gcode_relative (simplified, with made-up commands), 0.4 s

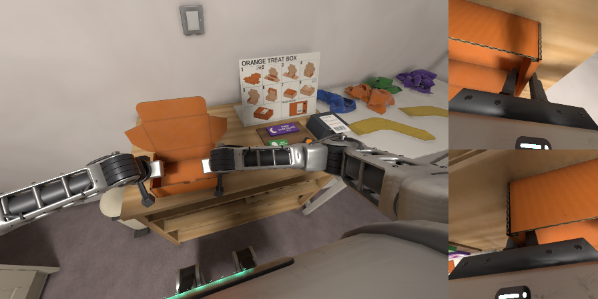R 434 -79 29, 50 -3 -86, 5 100 0, 9. L 448 145 54, 50 -3 -87, 5 100 0, 26. Base. Head -15 50. Camera 113 -20 516, 62 -17 -77, -26 -97 0

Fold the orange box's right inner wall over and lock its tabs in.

T1 G91 G1 X0.2 Y-0.4 Z-13.1 A0.0 B0.0 C0.0 S8.3
T2 G91 G1 X-7.7 Y35.8 Z45.7 A-11.2 B7.0 C-3.9 S25.8
